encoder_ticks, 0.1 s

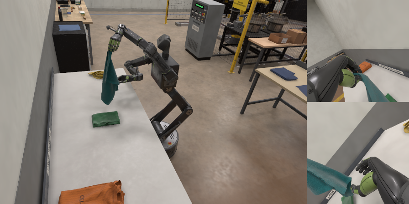R joints 55 36 -92 137 145 90 -6, 439 -32 1012, 69 72 -3, 72 -69 0, 46, tips 15 16 124, 21 77 126, 4 78 125, -13 78 122, -28 80 109. L joints 141 -5 -111 47 69 -114 92, 545 116 1387, 41 37 -83, -30 -81 -51, 0, tips 14 -43 123, 22 -58 125, 4 -58 125, -12 -52 122, -27 -54 109. Torso joints 386. Base. Camera 802 1637 2001, -32 -75 -58, -94 34 8
2674,2462,1001,3605,3700,3073,1983,46,15,16,124,21,77,126,4,78,125,-13,78,122,-28,80,109,3658,1994,790,2588,2837,755,3093,0,14,-43,123,22,-58,125,4,-58,125,-12,-52,122,-27,-54,109,386,0,0,2048

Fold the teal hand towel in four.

2656,2360,1006,3563,3675,3164,1948,49,15,16,124,21,79,126,4,78,125,-13,78,122,-28,81,109,3658,1992,790,2586,2837,755,3093,0,17,-60,115,20,-45,121,4,-51,122,-12,-52,122,-27,-54,109,386,0,0,2048
